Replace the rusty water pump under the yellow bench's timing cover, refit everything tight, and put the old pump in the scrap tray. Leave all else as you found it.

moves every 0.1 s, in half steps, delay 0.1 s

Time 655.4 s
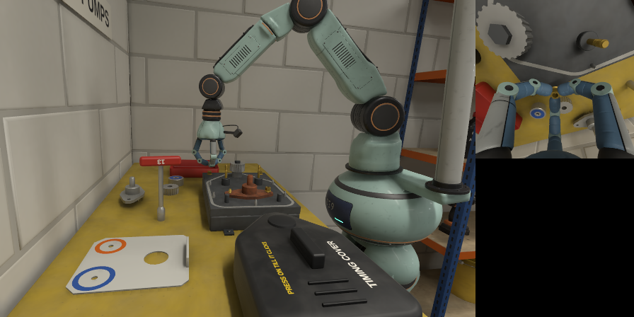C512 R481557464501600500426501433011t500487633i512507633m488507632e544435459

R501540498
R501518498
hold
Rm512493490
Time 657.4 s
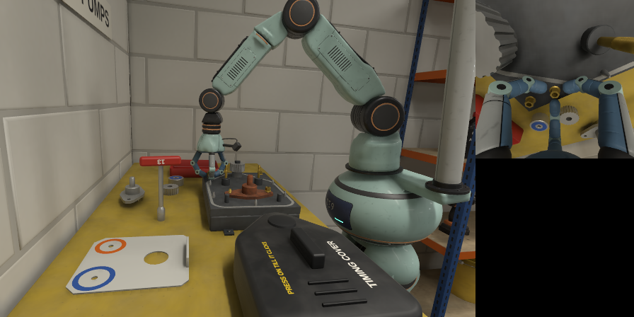C512 R481560464500600501424501435028t500478633i519511633m481511632e544435459

R504404498500508500500
R521396483500510500500
R543406466500510500500
R569444445500510500500
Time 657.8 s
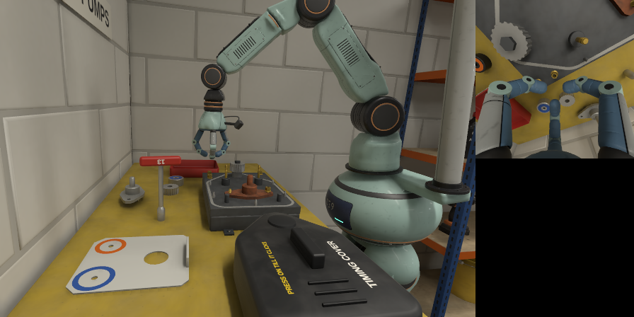C512 R484539461500600501420500440028t500478633i519511633m481511632e557425457

R590480429499510497500
R599496423499510497500
R602500419498510499500
R602502419498508499500
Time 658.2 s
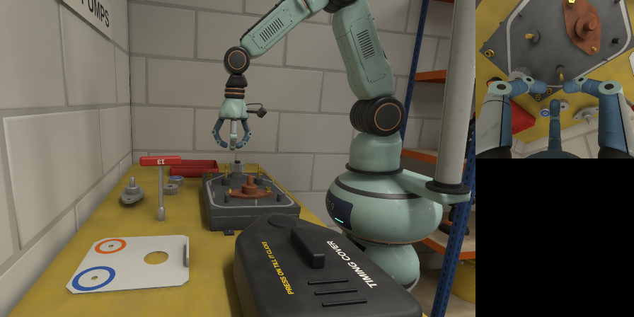C512 R501534448500600501416501445028t500478633i519511633m481511632e570418453

R596510423499510497500
R580542436499510497500
R557576452498510499500
R530594474498510499500
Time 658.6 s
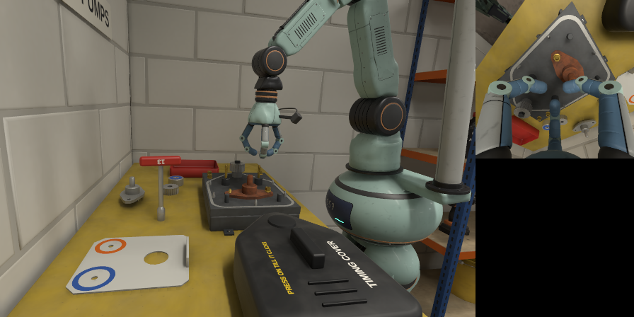C512 R523540431500600501412501452028t500478633i519511633m481511632e578415449

R510594492498508499500
R500574500
R500546500
R502520501
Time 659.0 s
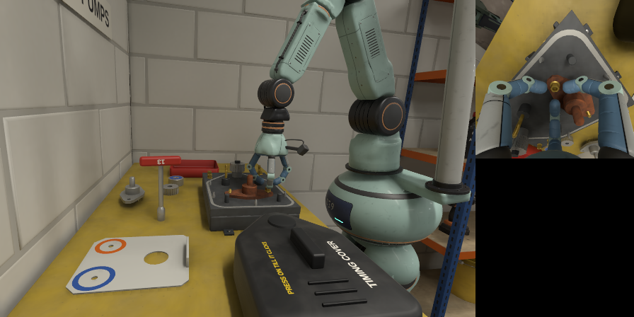C512 R525558429501600501410501457028t500478633i519511633m481511632e566421444

hold
R500500500
hold
Rt500506500i496498500m504497500
R500498500500496500500
